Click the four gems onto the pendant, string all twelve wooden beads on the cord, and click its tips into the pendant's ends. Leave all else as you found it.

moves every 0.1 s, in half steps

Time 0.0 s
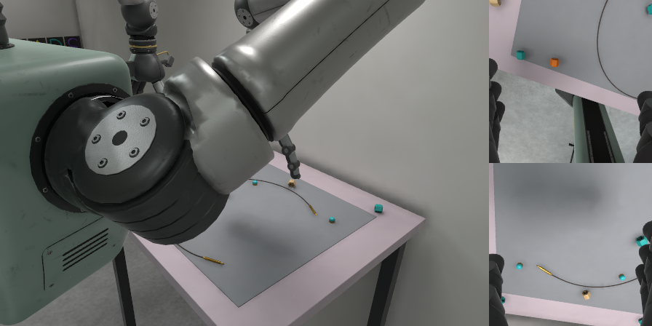C526 R509580418500600500416500555126t500425645i523574647m500574647r477574647e542488354 L443567457500600501584500445126t500576645i523426647m500426647r477426647e369478449

R499498498 L499498498
R499496498 L499496498
R499488498e499490503 L499488498e503490501
R499478498e499480503 L498478496e504478503
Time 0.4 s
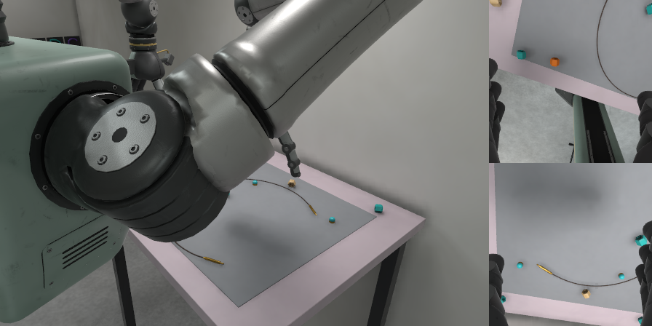C526 R509578418500600500416500555126t500425645i523574647m500574647r477574647e542488354 L443565457500600500584500445126t500576645i523426647m500426647r477426647e369477449

R498466496e502468504 L498466496e504468503
R498460496e501462502 L498460496e505462502
R499450498e498456501 L499450498e504456498
R499446498e498456501 L499446498e503456496
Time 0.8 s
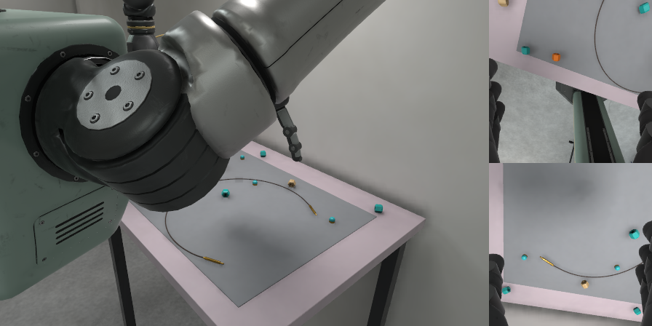C526 R509568418500600500416500555126t500425645i523574647m500574647r477574647e542479354 L443555457500600500584500445126t500576645i523426647m500426647r477426647e369469448

R499452498e498458501 L499452498e504458500
R499458498e499460503 L501458497e505460502
R499460498e499462503 L501460497e505460502
R499460498e500462504 L499460498e504462503
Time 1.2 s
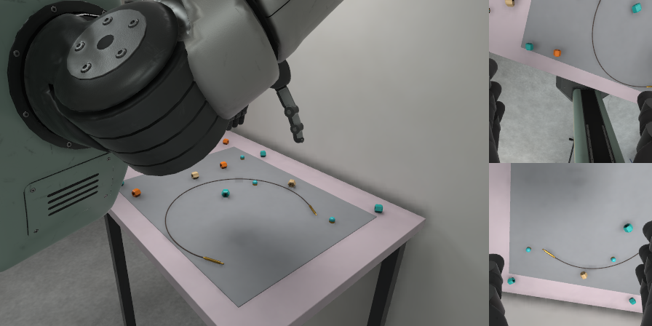C526 R509559418500600500416500555126t500425645i523574647m500574647r477574647e542470353 L444546457500600500584500445126t500576645i523426647m500426647r477426647e369460448

R499458498e500460504 L499458498e504460503
R498458496e499460503 L498456496e503458501
R498458496e499460503 L498458496e504458500
R498460496e499462503 L499460498e505462502
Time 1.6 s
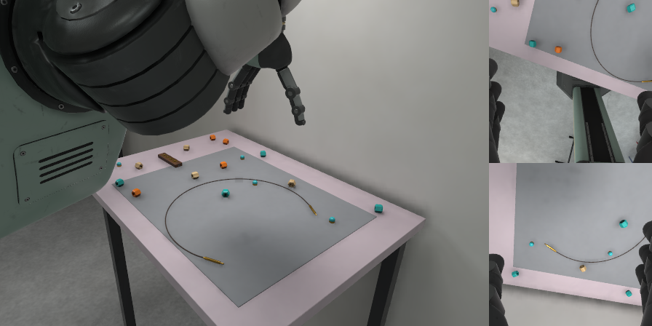C526 R509550418500600500416500555126t500425645i523574647m500574647r477574647e542461353 L443537457500600500584500445126t500576645i523426647m500426647r477426647e369450448

R499460498e500462504 L499460498e505462502
R499460498e500464504 L499460498e504462503
R499458498e499462503 L499458498e504460503
R499458498e499460503 L499458498e504460503
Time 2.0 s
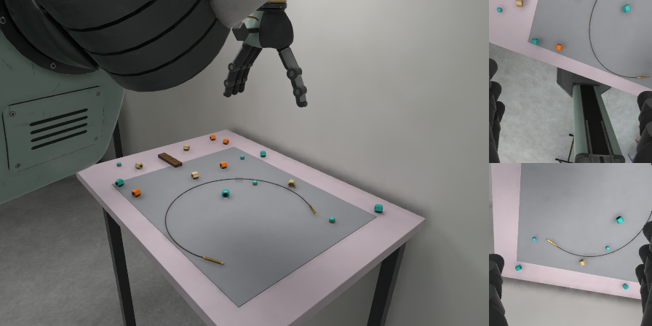C526 R509541418500600500416500555126t500425645i523574647m500574647r477574647e542452353 L443528457500600500584500445126t500576645i523426647m500426647r477426647e369442448

R499458498e499460503 L498458496e505460502
R499458498e499460503 L498458496e505460502
R499458498e499460503 L498458496e505460502
R498458496e500462504 L499458498e505460502
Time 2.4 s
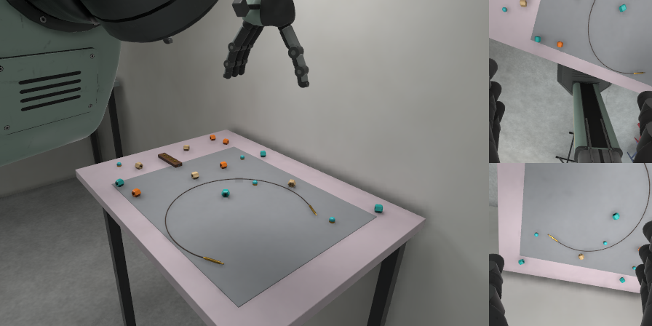C526 R509532418500600500416500555126t500425645i523574647m500574647r477574647e542443353 L443519457500600500584500445126t500576645i523426647m500426647r477426647e369433448

R498462496e502464504 L499462498e505462502
R499468498e503466505 L501468497e506464504
R501478497e501474506 L498478496e507472505
R501488497 L498488496
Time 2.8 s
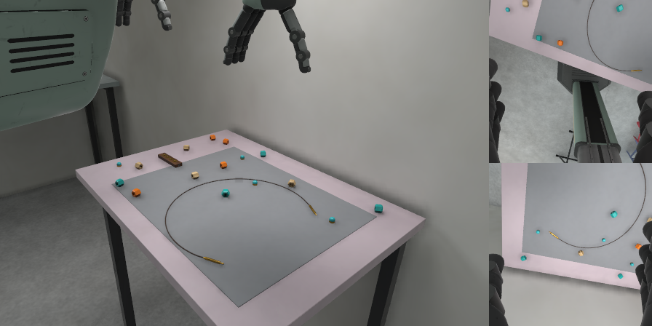C526 R509527418500600500416500555126t500425645i523574647m500574647r477574647e542436354 L443514457500600500584500445126t500576645i523426647m500426647r477426647e369425449

L499496498
hold
hold
R498498496
hold
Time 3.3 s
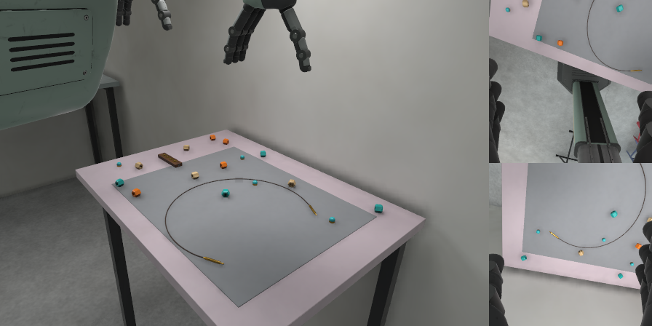C526 R509526418500600500416500555126t500425645i523574647m500574647r477574647e542435354 L444514457500600500584500445126t500576645i523426647m500426647r477426647e369425449

Li500497499r500497499
Li500489495r500489495
Li500483491r500483491
Li500485492r500485492
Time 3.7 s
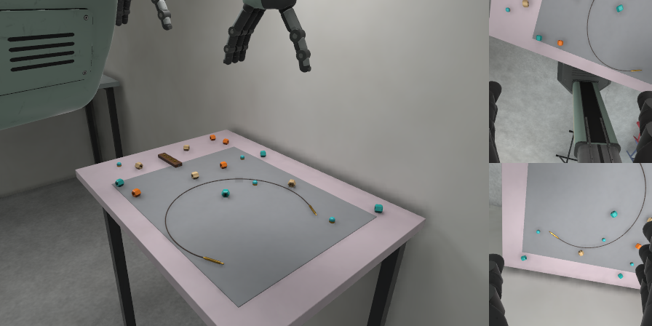C526 R509526418500600500416500555126t500425645i523574647m500574647r477574647e542435354 L443514457500600500584500445126t500576645i523416642m500426647r477416642e369425449

Li500484489r500484489
Li500487490r500487490
Li500490492
Lr500495496
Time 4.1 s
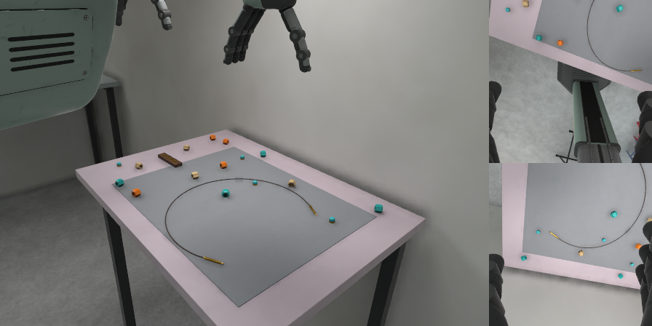C526 R509526418500600500416500555126t500425645i523574647m500574647r477574647e542435354 L443514457500600500584500445126t500576645i523399631m500426647r477400631e369425449

hold
Ri500503499r500503499
Ri500512495r500512495
Ri500518491r500518491
Ri500518490r500518490
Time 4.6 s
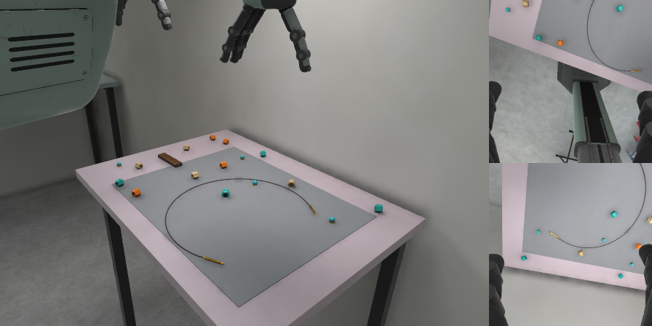C526 R509526418500600500416500555126t500425645i523584642m500574647r477584642e542435354 L443514457500600500584500445126t500576645i523397629m500426647r477397629e369425449

Ri500518487r500518487
hold
hold
Ri500503497r500503497
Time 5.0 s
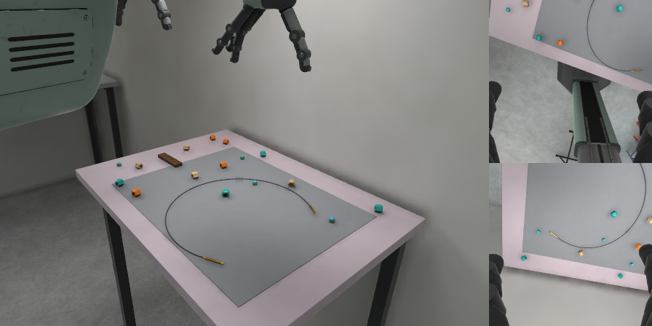C526 R509526418500600500416500555126t500424645i523601630m500574647r477601630e542435354 L443514457500600500584500445126t500576645i523397629m500426647r477397629e369425449

Rt500501500 Lt500499500m500501500
R508512485500494500500t500504500m500496500 L487516500500492500500t500496500m500504500
R523532465500484500500t500507500m500493500 L468540502500482500500t500493500m500507500
R539554443500466500500t500510500m500490500 L446568508500462500500t500491500m500509500
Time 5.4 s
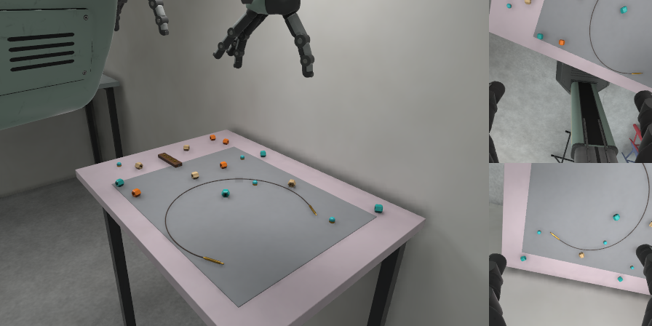C526 R512530415500600500413500550124t500428645i523602629m500569647r477602629e545437351 L440518458500600500587500450123t500571645i523397629m500431647r477397629e367427450

R551570426500448500500t500511500m500490500 L431588513500442500500t500490500m500510500
R556582418500436500500t500509500m500490500e546540438 L422600513500428500500t500491500m500511500e443564530
R558582417500428500500t500507499m500490499e540540436 L422600513500420500500t500492500m500511500e443564525
R558582417500422500500t500506499m500489499e542556431 L422600513500412500500t500494500m500511500e438586528
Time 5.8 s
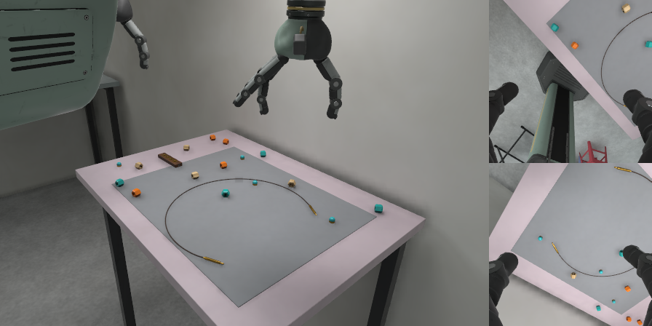C526 R524547399500600500400500506099t500440645i523602629m500556647r477602629e554446338 L425539461500600500600500499099t500561646i523397629m500444647r477397629e354441457

R558582417500418500500t500506500m500489500e544574425 L422600513500410500500t500494499m500511499e437594521
R558580417500420500500t500507500m500489498e537580420 L423600515501412502500t500493499m500511497e439592512
R559580416499422498500t500508500m500489493e528580415 L423600515501414502500t500492499m500511492e439594503
R556580418501432497500t500509500m500489489e518582413 L424598512501422502500t500492500m500511489e438594492
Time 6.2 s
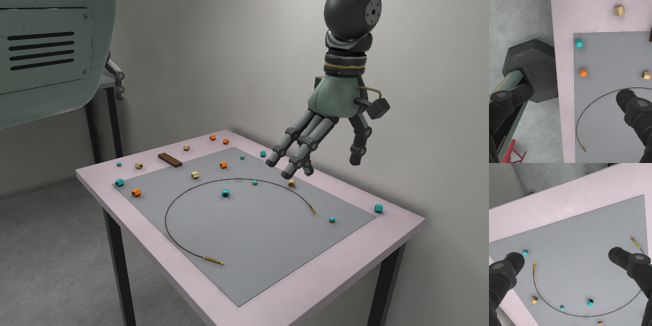C526 R537565381499600500414499449078t500447645i523602629m500542644r477602629e562463319 L408561465500600500579500562077t500553645i523397629m500459643r477397629e339462459

R551572426502444499500t500509499m500490487e509574418 L430588512501436502500t500491498m500510487e446580484
R543560437500456500500t500509495m500490491e500564431 L441574511502454499500t500491495m500510491e456564481
R535548448499470498500t500509492m500490495e497548448 L452560510502468499500t500491492m500510496e464546482
R520528468499484498500t500509489m500492498e498528472 L470534508500482500500t500491489m500505499e481526489
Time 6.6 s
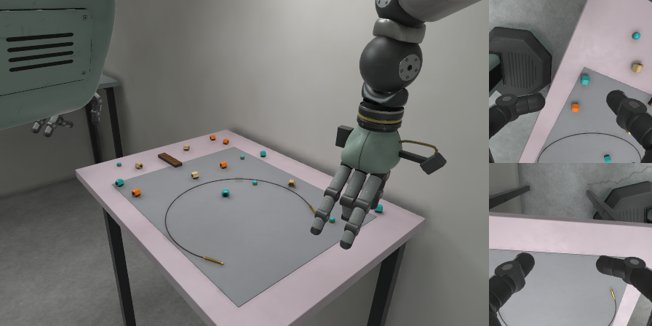C526 R546579368500600500435500424053t500458641i523602629m500529631r477602629e563477303 L395578468500600500550500586053t500542641i523397629m500472631r477397629e328477455

R508510489t500509487m500497499 L487514502t500490488m500504500e499512498
Rt500509491m500497500 Lt500490491m500503499
Rt500508495 Lt500492496m500503500
Rt500507499 Lt500493499
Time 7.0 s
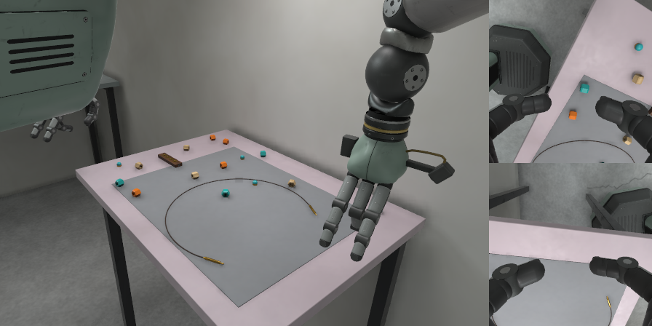C526 R547580367500600500437500422037t500469629i523602629m500524631r477602629e563478301 L393580468500600500548500588036t500530629i523397629m500476630r477397629e327478454

R498498496t500503502 Lt500501503
Rt500504501 Lt500496501
Rt500503500 Lt500497500 B505505495
B513513488
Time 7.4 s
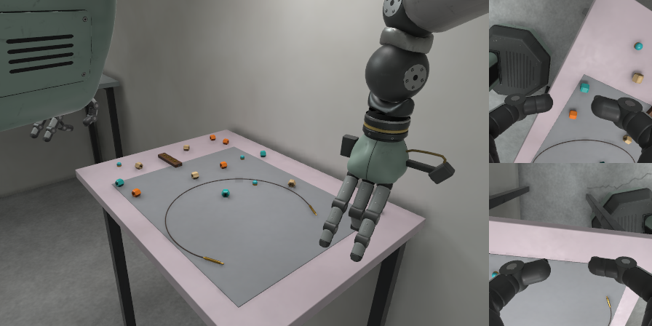C526 R547580366500600500437500422032t500474629i523602629m500523631r477602629e562478302 L393580469500600500548500588032t500527630i523397629m500477631r477397629e328478456

B523523479
L498504510500500500500 B531531472
B538537466
B542541462
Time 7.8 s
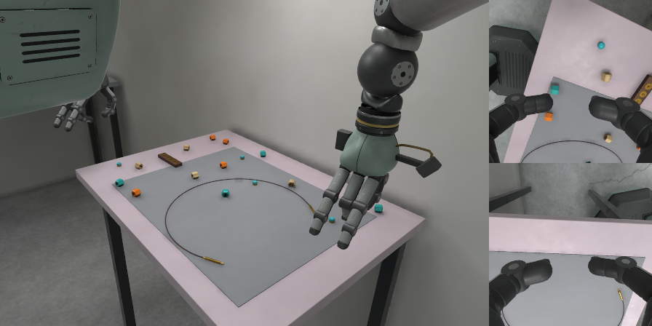C526 R546580373500600500431500428031t500475629i523602629m500523631r477602629e556478308 L401580488500600500555500583030t500525629i523397629m500477631r477397629e334478480

B545543459
B544542459
L498496494 B542540461
B538537464
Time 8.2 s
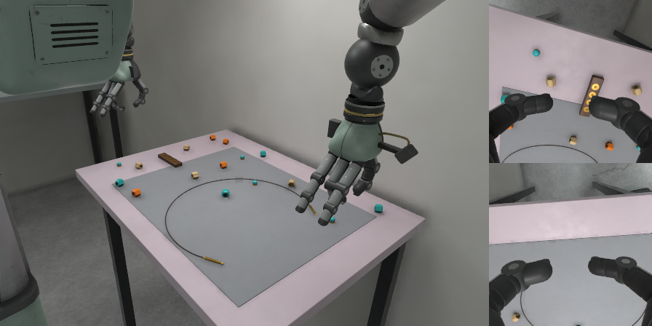C526 R545580385500600500423500437031t500475629i523602629m500523631r477602629e547478317 L415580516500600500565500576030t500525629i523397629m500477631r477397629e348478516

B532531470
B524524478
B515515486
B506506494
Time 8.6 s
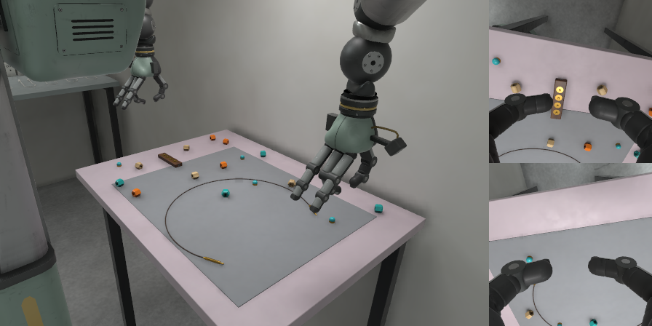C526 R545580391500600500418500442031t500475629i523602629m500523631r477602629e542479323 L425581532500600500570500571030t500525629i523397629m500477631r477397629e358478536

hold
hold
hold
hold
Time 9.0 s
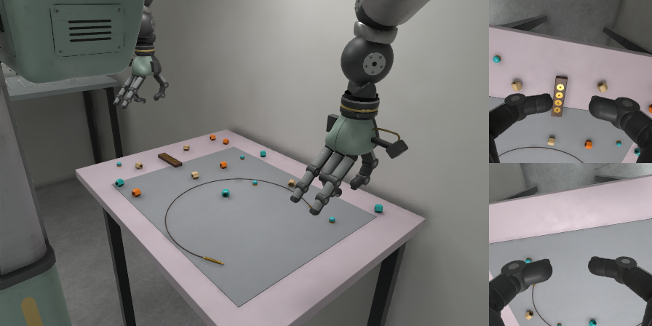C526 R545580389500600500418500443031t500475629i523602629m500523631r477602629e542478323 L425579530500600501570499571030t500525629i523397629m500477631r477397629e358478536

hold
hold
hold
hold
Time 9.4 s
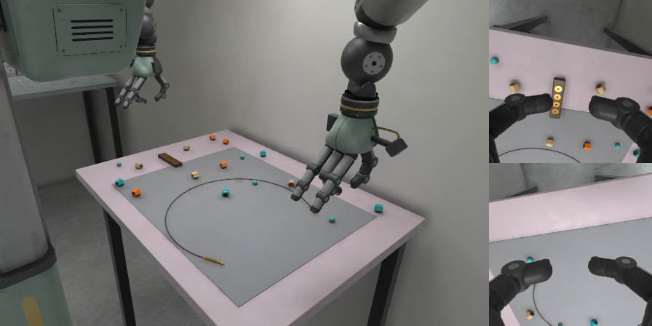C526 R546580391500600500418500443031t500475629i523602629m500523631r477602629e542478324 L426580532500600500570500571030t500525629i523397629m500477631r477397629e358478536

hold
R503516519t500501500 L510518481t500502500m500498500e524510508
R509534543t500501499i500499501m500497499r500499501 L523542463499500501500t500504500m500495500e550520517
R515554565499502501500t500501500i500501500m500499500r500501500e538520584 L536566444496502504500e577530522
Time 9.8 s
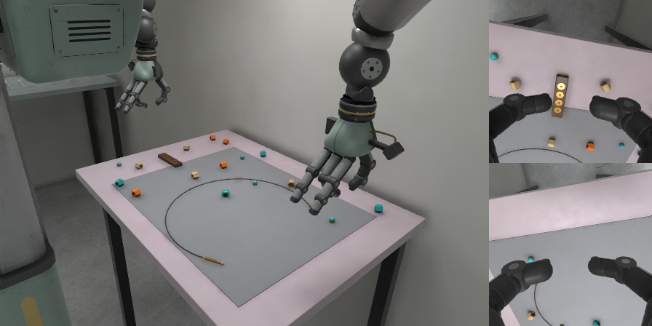C526 R546584394500600500418500443030t500475629i523602629m500523631r477602629e545479329 L428584527500600500570500571034t500527629i523397629m500475631r477397629e363480538

R520566579498504504500 L546580432496504504500
R518570583497506505500m500501500 L545580427496504504500
R518570583498506504500 L539574430496504504500
R514564576498506504500 L530558444497504503500
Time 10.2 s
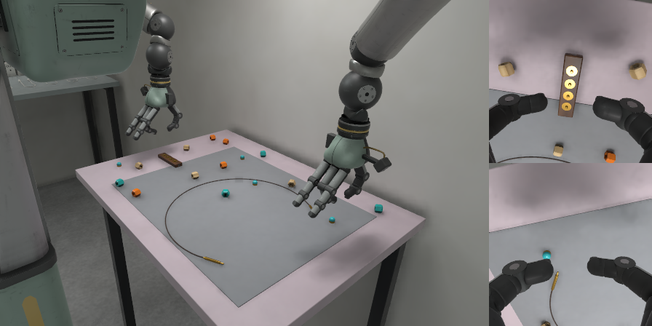C526 R551599413496600497416495446029t500476629i523602630m500522630r477602630e552485353 L438602513496600496572506569039t500529629i523397629m500472631r477397629e385489542

R512558570 L521544454499502501500
R510546559500504500500 L511522477
R508536544500502500500
R504518523
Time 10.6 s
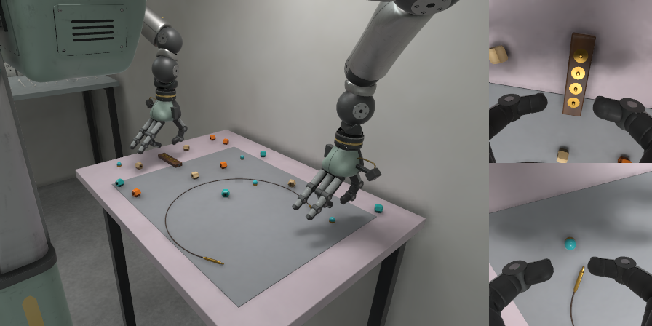C526 R554610426494600496415493448029t500476629i523602630m500522630r477602630e552493370 L441608506495600496573507568039t500529629i523397629m500472631r477397629e393493541

hold
hold
hold
hold
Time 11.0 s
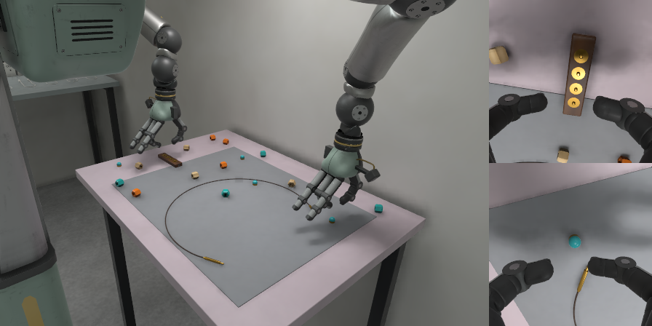C526 R554611427494600496415493448029t500476629i523602630m500523630r477602630e552493371 L441608506495600496573507568039t500529629i523397629m500472631r477397629e393493541

hold
R499498499
hold
hold
L501542499500506500500t500495500m500504500
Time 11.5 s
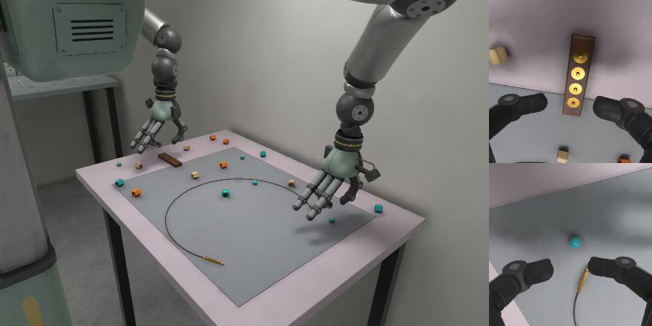C526 R554611427494600496415493448029t500476629i523602630m500523630r477602630e552493370 L441609507495600496573506568039t500529629i523397629m500472631r477397629e393493541

L504582499500510500500t500493500m500507500
R499498499 L503574497m500505500
L501538499500502500500m500505500
L499514499m500505500
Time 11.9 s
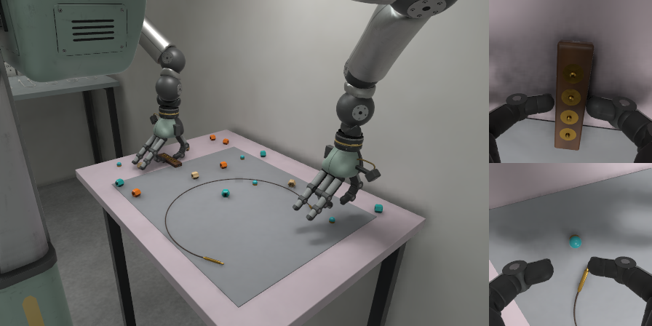C526 R554611427494600496415493448029t500476629i523602630m500523630r477602630e552493370 L442622507494600495576507565026t500523629i523396628m500479631r477397629e398501540

Lt500498500m500505500
Lt500498500m500501500
Lt500501499i500501501m500503498r500501501
Lt500499498i500504503m500506497r500504503
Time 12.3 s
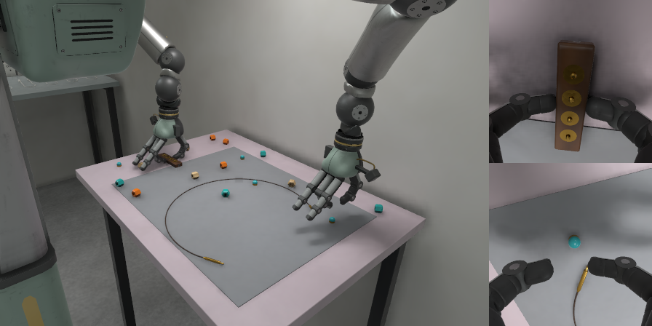C526 R554610426494600496415493448029t500476629i523602630m500523630r477602630e552493370 L442622506495600496576507565023t500522629i523397629m500481631r477398630e398501540

L496500498t500497498i500506505m500508496r500506505
Li500506505r500506505
L497496497t500495498i500506505m500508497r500506505
L499484499i500506505r500506505
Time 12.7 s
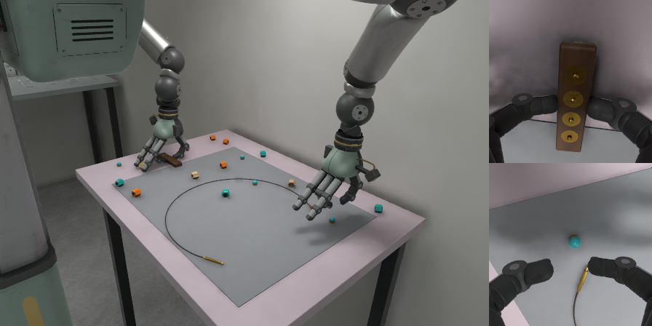C526 R554610426494600496415493448029t500476629i523602630m500523630r477602630e552493370 L442622506494600495576507565021t500522628i523404635m500483630r477405636e397501540

L500470494i500507505r500507505
L508450474i500507505r500506504
L518440449
L530458422i500505503r500504502e566490492
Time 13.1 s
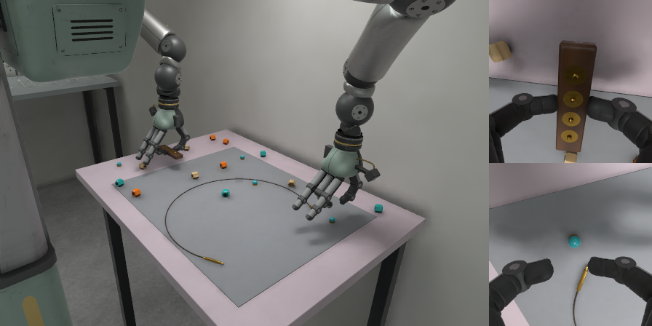C526 R554610427494600496415493448029t500476629i523602630m500523630r477602630e552493370 L445611499495600496576507565021t500522628i523412640m500483630r477412640e399498540

L538484404i500502501r500504502
L541498396i500502501r500504502
L540500394i500502501r500504502
L538500396i500503502r500504502
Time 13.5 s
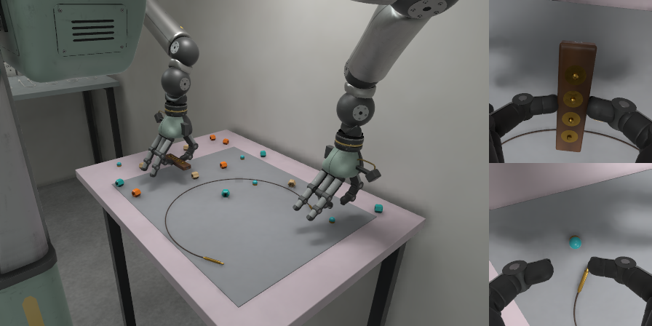C526 R554611426494600496415493448029t500476629i523602630m500523630r477602630e552493370 L454611476495600495576507565021t500522628i523415642m500483630r477417643e419502534

L540498394
L538498396r500504502e597524437
L540498394500498500500i500500499e594522429
L538500396e586524422
